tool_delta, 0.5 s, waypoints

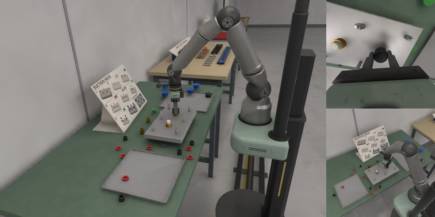R 39 606 1227, 0 100 0, 3 0 100, 39. Base. Camera 700, -2 44 90, 100 5 0

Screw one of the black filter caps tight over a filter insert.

R500500502500500498511 B500500500
